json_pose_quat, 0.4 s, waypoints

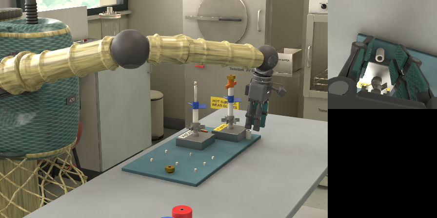R 862 138 73, -11 1 -99, -10 -99 1, 39. Camera 1335 -1635 627, -41 87 -27, 91 42 -1
{"arm": {"position": [0.862, 0.138, 0.073], "rotation": [0.000, -0.997, 0.052, 0.058], "gripper": 0.039}}

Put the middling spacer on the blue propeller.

{"arm": {"position": [0.859, 0.138, 0.039]}}
